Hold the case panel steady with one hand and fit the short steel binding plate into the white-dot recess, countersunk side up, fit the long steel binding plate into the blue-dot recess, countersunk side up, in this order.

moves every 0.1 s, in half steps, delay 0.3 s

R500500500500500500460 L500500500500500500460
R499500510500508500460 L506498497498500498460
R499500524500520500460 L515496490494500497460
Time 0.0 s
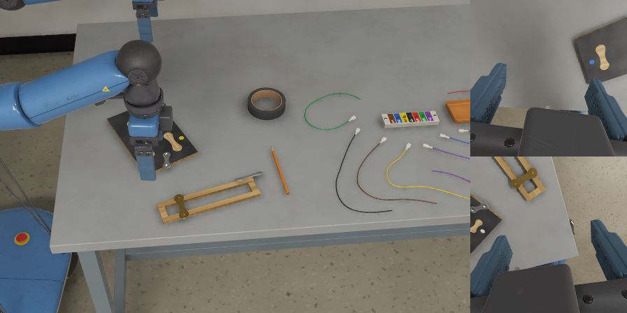C547 R459725458500600500496500400094e383690454 L446733573500600500496500400094e371700564

R499502538500534500500 L511496481489500494500
R501504553500546500460 L495496475485500492460
R500504561500554500460 L490496472483500492460
R498502562500556500464 L496494471483500492460
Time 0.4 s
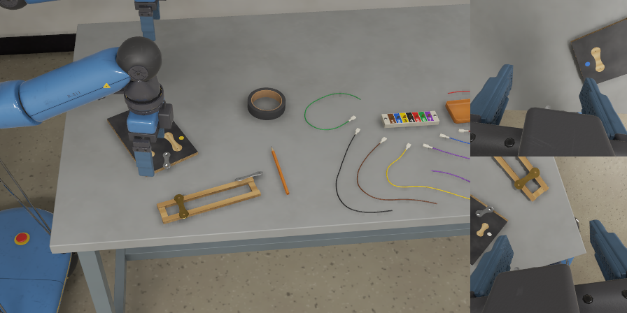C547 R459726462500600500481500402077e383690456 L449733571502600496496496400066e372699564

R498504560500554500500 L502494470483500492463
R500504561500554500500 L504494470483500492500
R500504561500554498500 L504496470483500492500
R500504561502554498500 L504496470483500492500
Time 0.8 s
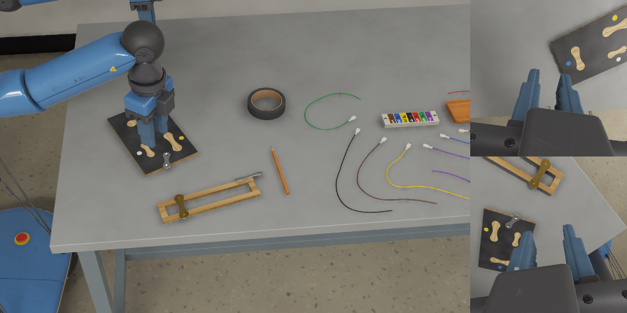C547 R459727478500600499439499421026e383689462 L448732563510598481496482402001e368701564

R500504563502554500500 L504494470483500492500
R498504562500554500500 L504492472485500490500
R498502558500552500500 L502494474485500492500
R499502554500550500500 L502494474485500492500
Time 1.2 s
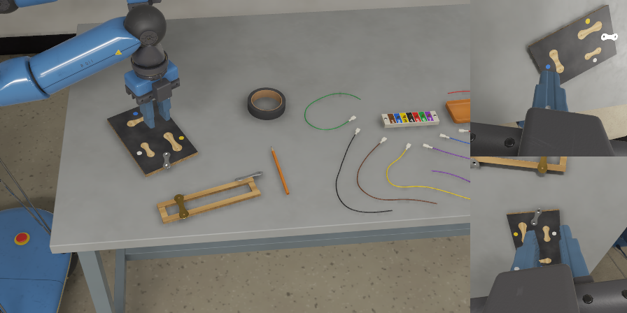C547 R459728489500600500415500448026e384687468 L449731558515594471494471404000e365702564

R500504544500542500500 L503494478487500492500
R501502534500532498500 L502496482491500495500
R499500520502520498500 L501498490494500497500
R499500508
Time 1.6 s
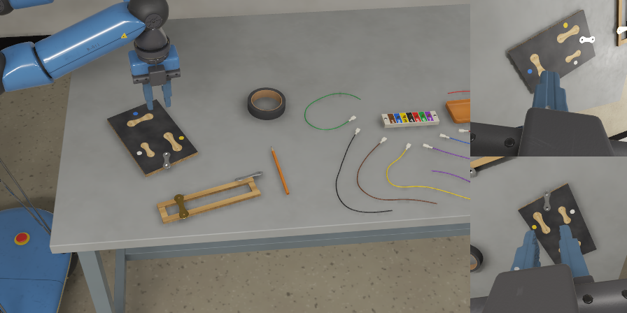C547 R459729502500600499401500485026e385685474 L450729552521589460492461408000e363704564

hold
hold
hold
R498502500 L500502500
R498512500e500512500 L500512500e500512500
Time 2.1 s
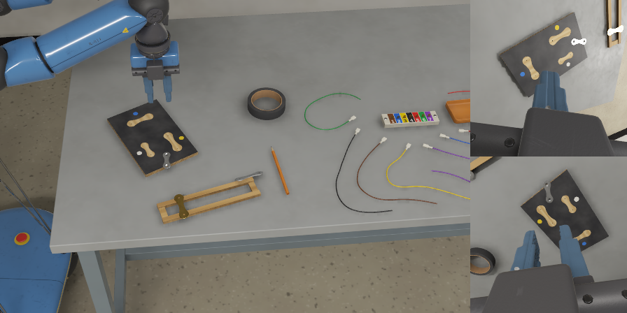C547 R459729504500600500400500491026e385684475 L450729551522588459492460409000e362704564

R500524500e502524500 L498524498e500526500
R500534500e502534500 L498534498e500536500
R500542500e500538500 L500542500e500538500
R500550500e500540500 L500550500e498540500
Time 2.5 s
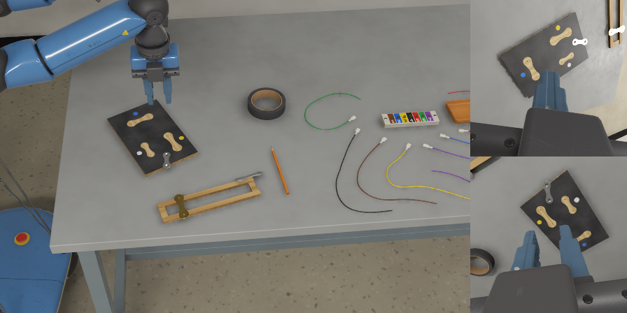C547 R459732504500600500400500491026e385687475 L450732551522588459492460409000e362706564

R500544500e500540500 L500544500e500540500
R500538500e502540500 L500538500e502540500
R498538500e502540500 L500536500e502540500
R498540500e500540500 L500538500e500540500
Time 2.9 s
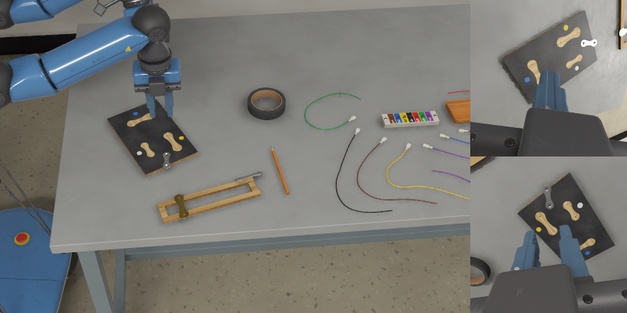C547 R459743504500600500400500491026e385696475 L450744551522588459492460409000e361715564

R500540500e500538500 L500540500e500540500
R500536500e502538500 L500538500e500540500
R500536500e502540500 L500538500e500540500
R500540500e500540500 L500538500e502540500
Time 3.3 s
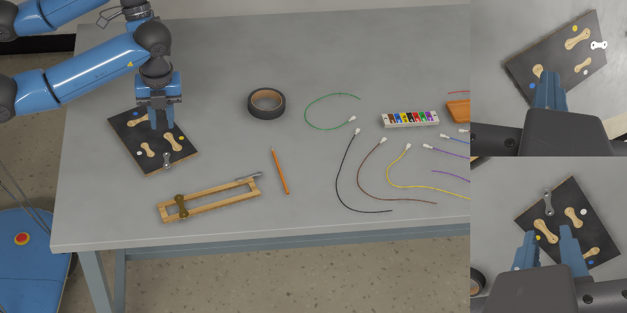C547 R459751504500600500400500491026e385705475 L450751551522588459492460409000e361724564

R500540500e500540500 L500538500e500540500
R498540500e500540500 L500540500e500540500
R498540500e500540500 L498540500e500540500
R500538500e502538500 L498538500e500540500
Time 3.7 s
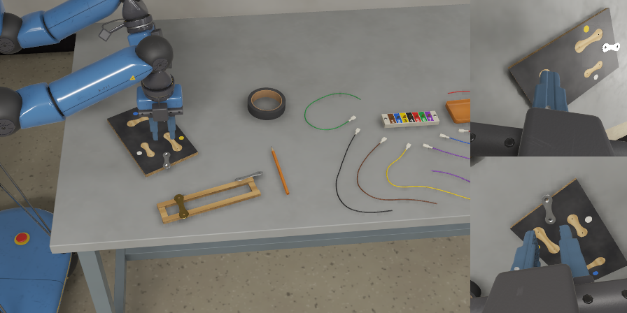C547 R459761504500600500400500491026e385713475 L450761551522588459492460409000e362733564

R500536500e502538500 L500538500e502540500
R500534500e502540500 L500536500e502540500
R498530500e502540500 L500528500e504540501
R500518500e502528500 L500516500e504528501
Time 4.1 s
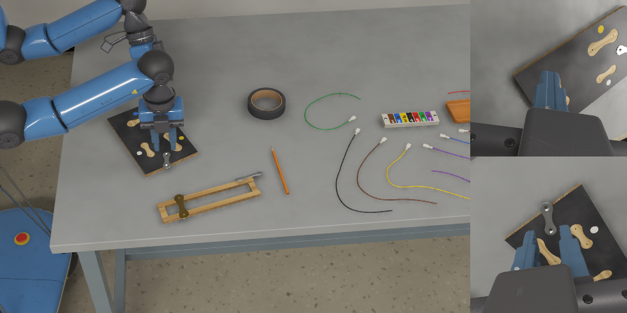C547 R459768504500600500400500491026e385722475 L450769551522588459492460409000e362742564

hold
hold
L498502500
hold
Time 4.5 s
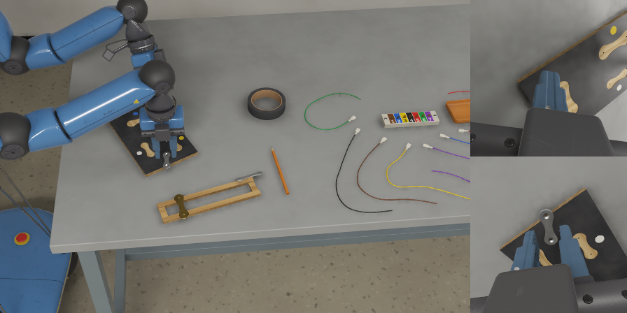C547 R459773504500600500400500491026e386728475 L450773551522588459492460409000e362748564

hold
R500514500 L502510502
R500524500500502500500 L501516504
R498524500 L499516504
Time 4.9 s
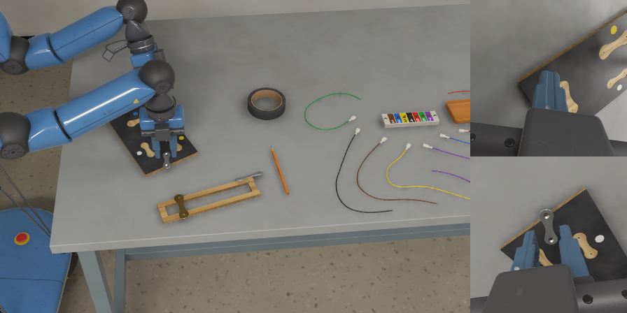C547 R459773504500600500400500491026e385728475 L450773551522588459492460409000e362748564

R498520500 L500512502
R500514500 L500510500
R500508500 L500508500
hold
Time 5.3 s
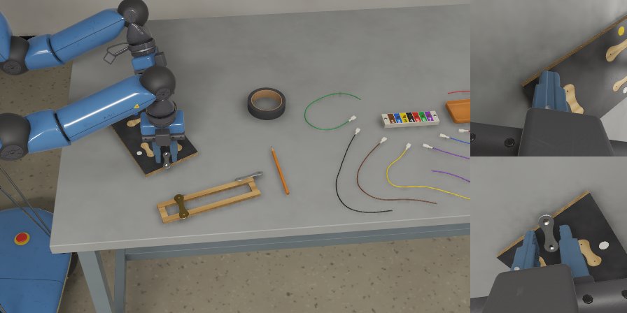C547 R459778504500600500400500492026e385729475 L450777551522588459492460409000e361748564

L500508500
R500504500500500502485
hold
R500504500500500500500
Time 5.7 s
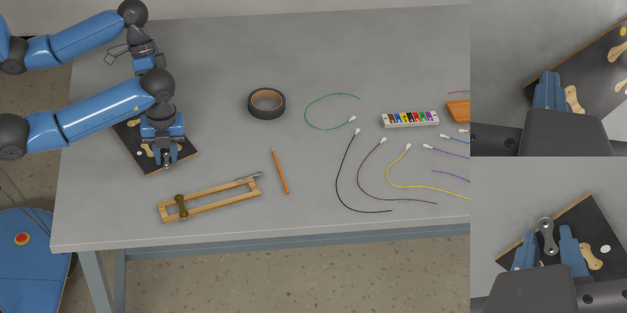C547 R459778504500600500400500492026e385729475 L450777551523588459491460409000e361748564

hold
hold
hold
hold
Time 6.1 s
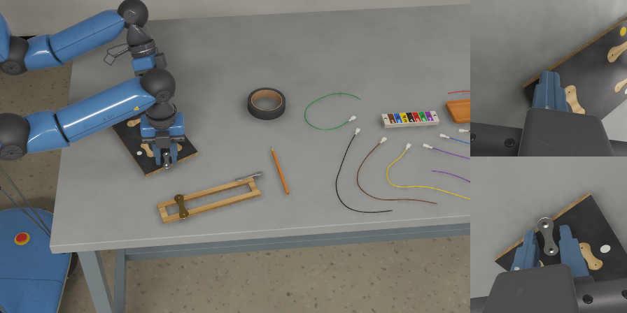C547 R458778504500600500400500492017e385729475 L450777551523588459491460409000e361748564

R502504500500500500495
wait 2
R502494500 L498508500500500502500
R500484502500498500500
R491474507500486500500
R480472515500470500500
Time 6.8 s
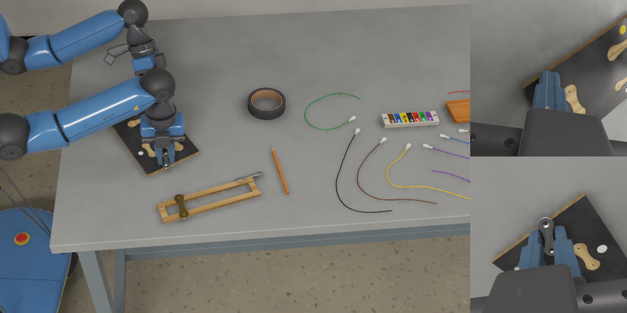C547 R458778504500600500400500492016e385729475 L450777551523588459492459409000e361748564

R462484529500456500500
R450496540500446500500
R455506534498454502500
R471510522500468502500
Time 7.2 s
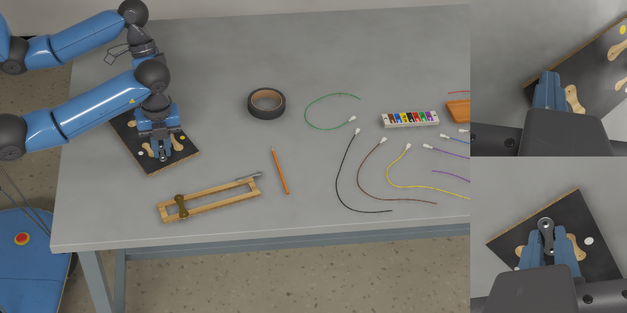C547 R454773508501600500404501471016e382731476 L450777551522588458492459409000e361748564

R486508512500484500500
R497504504500496500500
hold
hold
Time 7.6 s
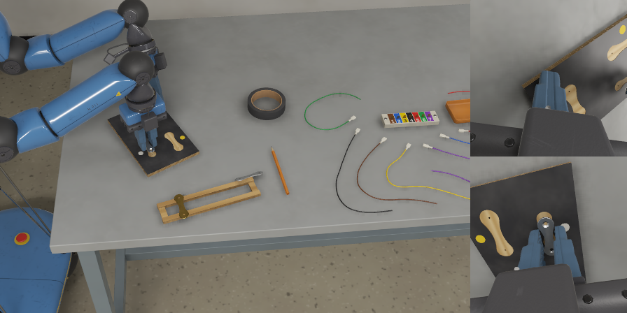C547 R446775513501600500415500447016e377734478 L450777551522588458492459409000e361748564

R502508500500498500500
R504514501
R504514501500498500500
R504508501
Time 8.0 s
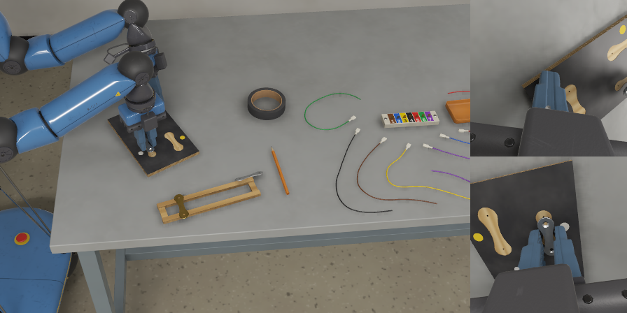C547 R447775513500600500415500447016e377734478 L450777551522588458492459409000e361748564

R502504500
hold
hold
R500504502
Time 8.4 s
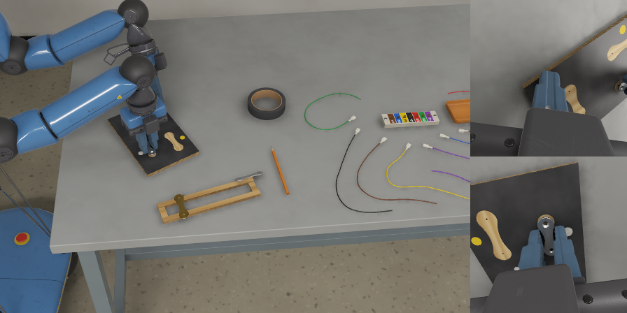C547 R447777513500600500416500446016e377734477 L450777551522588458492459409000e361748564

R500506500
R500506500
R500504500500500500510
R500502500500500500506
hold
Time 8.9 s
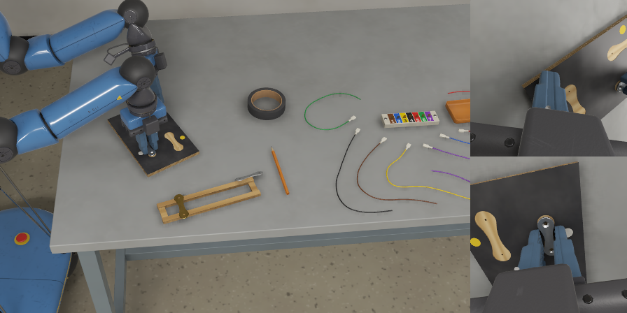C547 R447778513500600500416500446016e377734477 L450777551522588458492459409000e361748564

hold
hold
hold
hold
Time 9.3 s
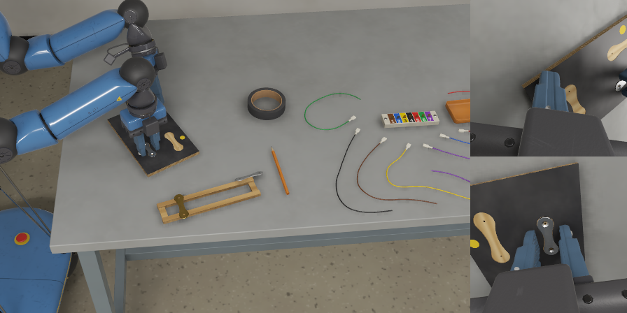C547 R447778513500600500416500446022e377734477 L450777551522588458492459409000e361748564

hold
R502496502
R502492502500500500484
R500494500
R500498500
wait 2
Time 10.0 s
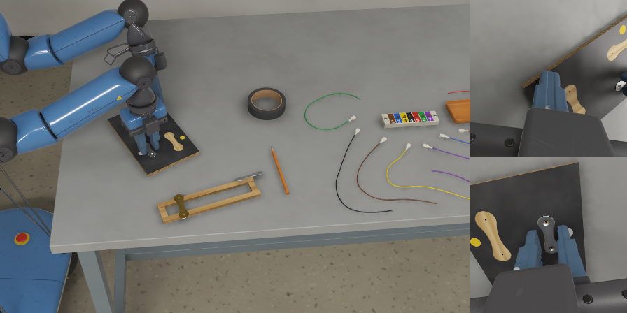C547 R447777513501600500416500446022e377734477 L450777551522588458492459409000e361748564

R500500500
hold
hold
hold
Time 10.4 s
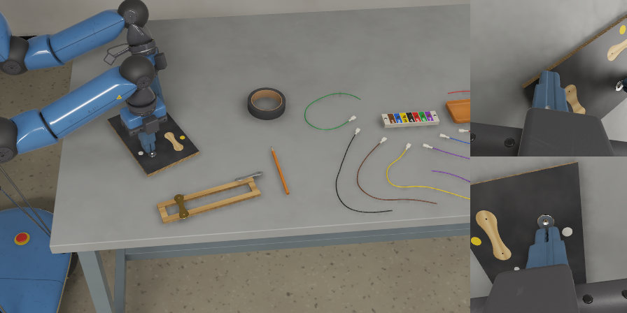C547 R447777513500600500416500446002e377734477 L450777551522588458492459409000e361748564

R502504500
R502506500
R500508500
R500508500
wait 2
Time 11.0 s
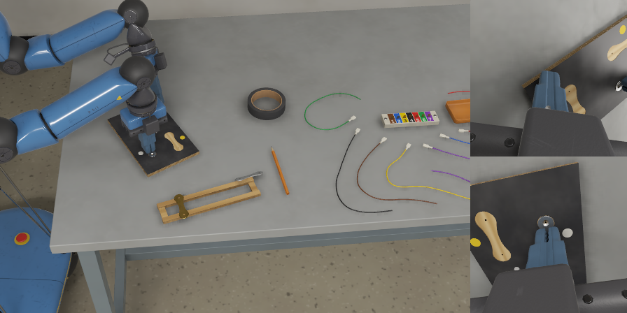C547 R447778513500600500416500446002e377734477 L450777551522588458492459409000e361748564

R500496500 L498498500
R500486500500500500495 L501488496500502500540
R502482498501496494500 L514470484501508494540
R503484494502492488500 L530456470500516488540
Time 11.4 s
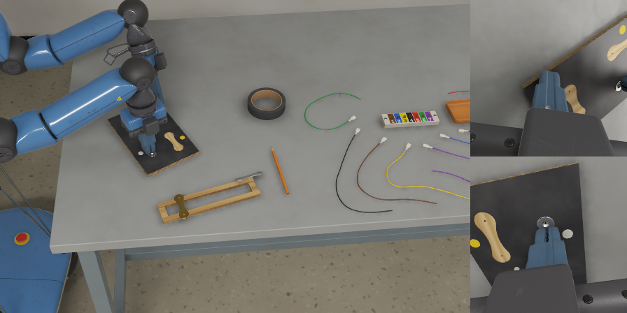C547 R447778513500600500416500446002e377734477 L450777551522588459492459409000e361748564

R506486489501488480500 L549448452500526482540
R508484485501486476500 L565446436501532478540
R509488481504484474500 L574448427500534474540
R509492477502484474500 L575452425500534474527
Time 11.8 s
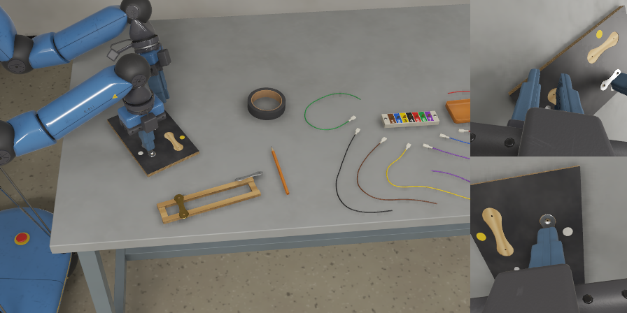C547 R448774512509600501419508441000e374737476 L456768545524586456477461411036e368745563

R507496477502484474500 L575454423500534474500
R507496479502484472500 L575454423500536474500
R507498479502484472500 L575456423500536474500
R507498479504484474500 L575456425500534474500
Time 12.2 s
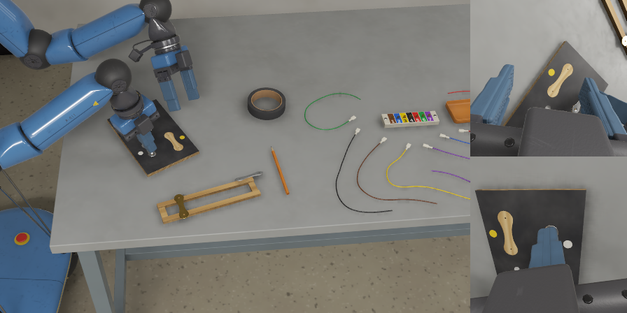C547 R450772507531595506432526431000e366742471 L475756526528581448444470423078e382738559

R507500479504484474500 L575454425500534474500
R507500479502484474500 L575454425500534474500
R505500480502486474500 L570458429499532476500
R504500482501488476500 L563462436501528478500
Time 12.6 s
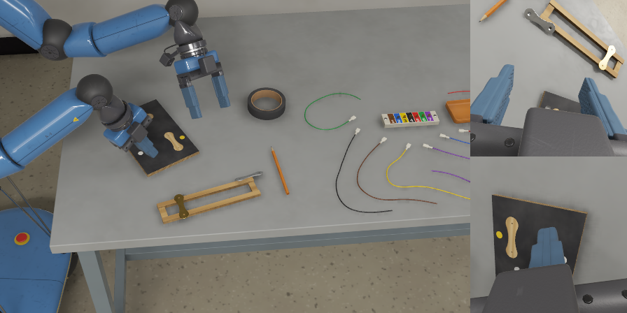C547 R452772503546588512446539425000e356748465 L490748512528576441423481439078e397725553

R504500486502490482500 L549468450500522482500
R501500490502492486500 L535476466500516486500
R501500494 L521490483
L507496495500502498500
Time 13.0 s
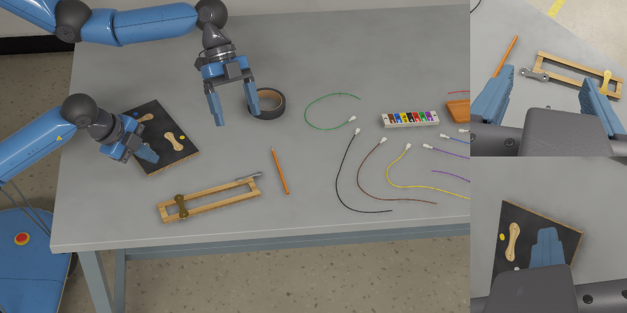C547 R453772498560578519462548421000e347751460 L505739497526571435409495458078e410707548

L500500502
hold
hold
hold
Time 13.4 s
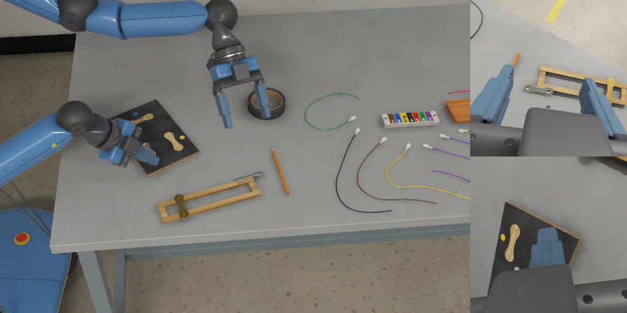C547 R453772498561577519464549421000e346751459 L506738495526571434408497461078e412702546

L500500500
L500504500
Re504512501 L500510500e500512500
Re506520503 L498516500e500522500
Re508522503 L500522500e500524500
Re510524503 L500524500e500526500
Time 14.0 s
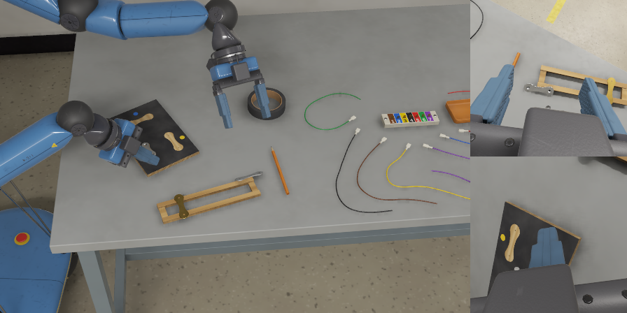C547 R453772498561577519464549421000e346752459 L506739495526571435408497460078e412703547

R500498500e512528504 L500528500e500532500
Re513532506 L500532500e500534500
Re515532506 L500536500e500536500
Re515534506 L500540500e500540500
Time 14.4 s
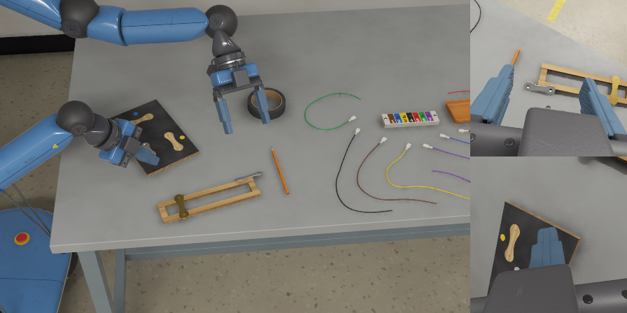C547 R453772498561577519464549421000e348758460 L506744495526571435408497460078e412709547

Re517536506 L500540500e500542500
Re519536507 L498540500e500542500
Re519534507 L500540500e500542500
Re519534507 L500542500e500542500
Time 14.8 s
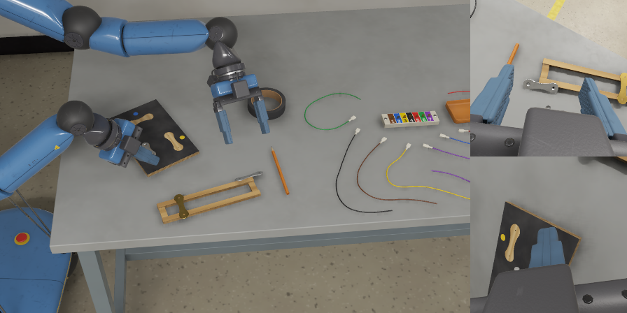C547 R453772498561577519464549421000e351765461 L506754495526571435408497460078e412717547

Re521534507 L500540500e500542500
Re521532509 L500536500e500540500
Re521528507 L500534500e500536500
Re517524506 L498530500e500532500
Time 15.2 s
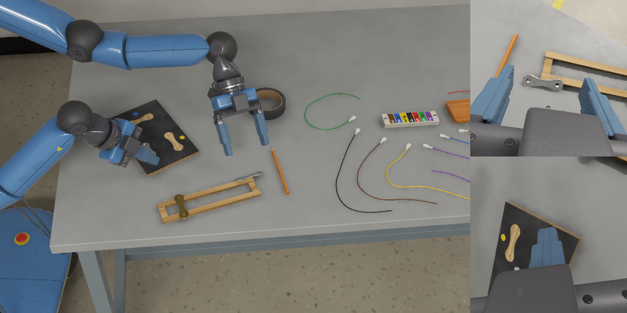C547 R453772498561577519464549421000e356773463 L506764495526571435408497460078e412727547

R500500502e515520506 L498526500e500528500
Re512518504 L500522500e500524500
Re510514503 L500518500e500518500
R500500500 L500512500e500512500
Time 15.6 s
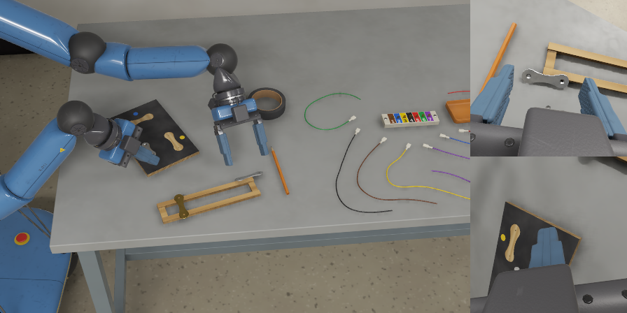C547 R453772498561577519464549421000e360778464 L506770495526571435408497460078e412734547

hold
hold
hold
L503510492498502500500
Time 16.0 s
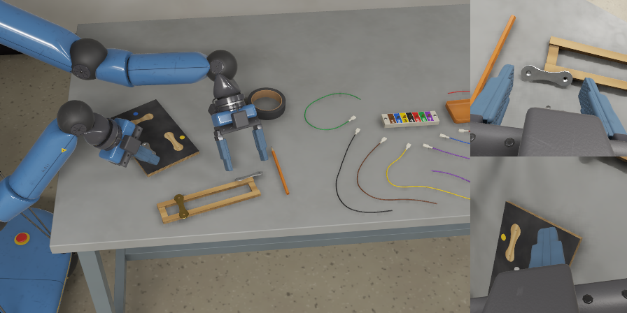C547 R453772498561577519464549421000e362781465 L506773495526571435408497460078e412737546

L506520483
L506518483
L504514486500500502500
L503508492
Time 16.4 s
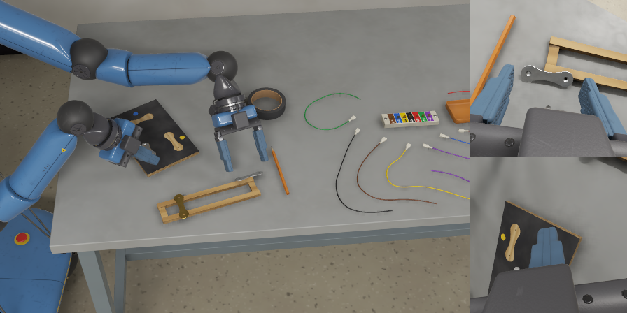C547 R453772498561577519464549421000e361780465 L507775494526570434408497461078e413734546

L503506494
hold
hold
hold
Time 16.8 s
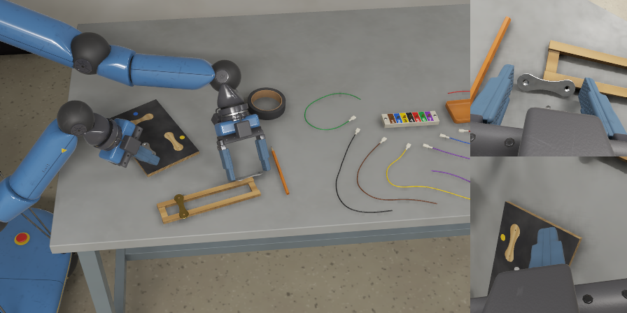C547 R453772498561577519464549421000e361780465 L508777492525570433408496461078e415729544

L500500500500500498500
L500500500500500498487
hold
hold
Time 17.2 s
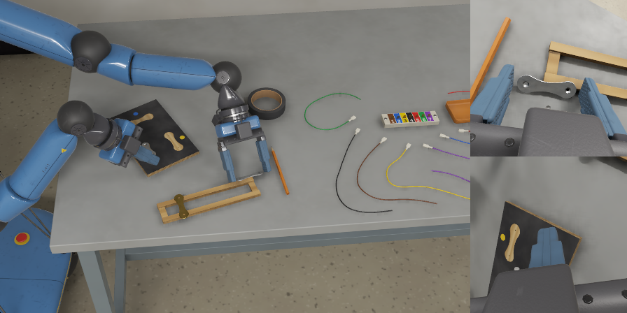C547 R453772498561577519464549421000e361780465 L508778491525570434408496461078e415730544

hold
hold
hold
L495484505500500500495
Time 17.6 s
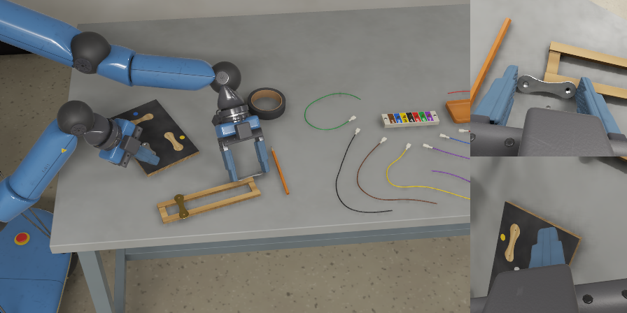C547 R453772498561577519464549421000e361780465 L508778491525570434408497461069e415730544

L488468511
L477460517506498503500
L476470515509498505500
L487486506
hold
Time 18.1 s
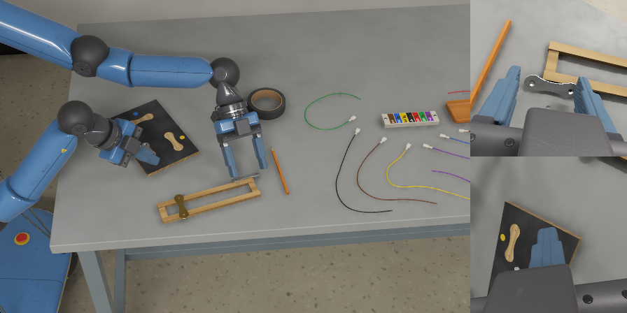C547 R453772498561577519463549421000e361780465 L506773493525571434408497461064e412736545

hold
L503508494498504498474
L506518489499506496500
L508522485499508494500
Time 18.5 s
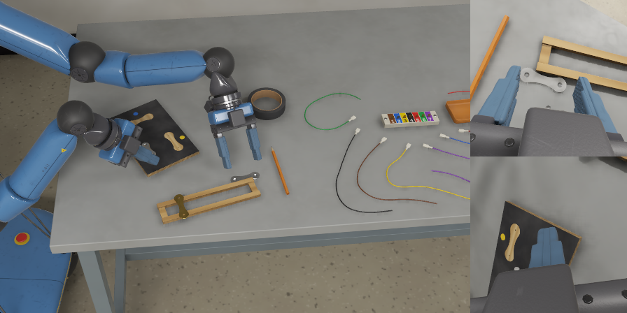C547 R453772498561577519464549421000e361780465 L504771494524574437408496460064e411737545

L508522487499508494500
L505520493
L503516496
L500512500
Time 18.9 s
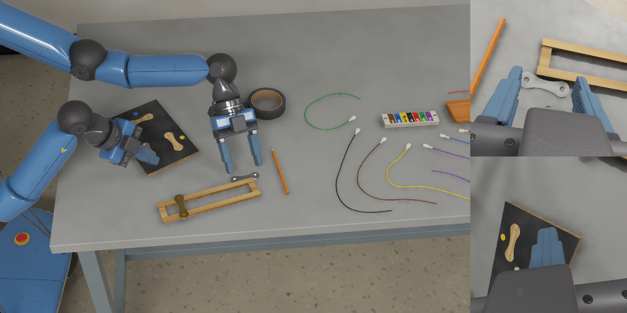C547 R453772498561577519464549421000e361780465 L505775492524572435406499465045e413734544

L498508500
L498506500
hold
L495506503
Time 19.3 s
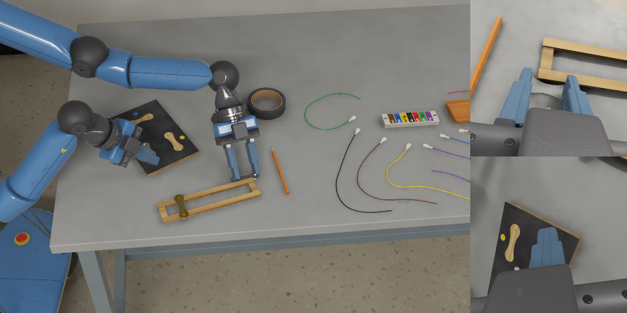C547 R453772498561577519464549421000e361780465 L506778491524572435406500466038e413733544

L493506509504502503500
L490508517506502503500
L487508522506500503500
L485508524506500503500
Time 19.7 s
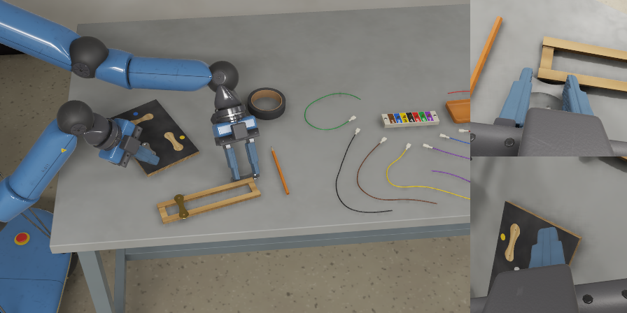C547 R453772498561577519464549421000e361780465 L506778492524572434406500466038e413734544

L485508524506500503500
L490508517
hold
hold
